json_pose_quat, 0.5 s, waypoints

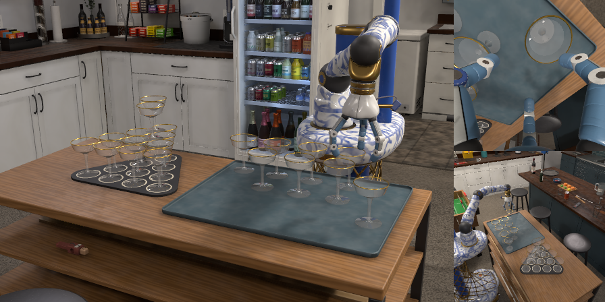R 592 233 191, 1 -3 -100, 100 9 1, 89, tips 0 -53 147, 46 26 147, -46 26 147. Base. Camera 1927 588 633, -84 -46 -31, -47 88 -2
{"arm": {"position": [0.592, 0.233, 0.191], "rotation": [0.014, 0.676, 0.736, -0.005], "gripper": 0.089, "thumb": [0.000, -0.053, 0.147], "index": [0.046, 0.026, 0.147], "middle": [-0.046, 0.026, 0.147]}, "base": [0.000, 0.000, 0.000]}

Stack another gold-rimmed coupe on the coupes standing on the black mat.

{"arm": {"position": [0.605, 0.276, 0.141], "rotation": [0.008, 0.676, 0.737, -0.002], "gripper": 0.090}}
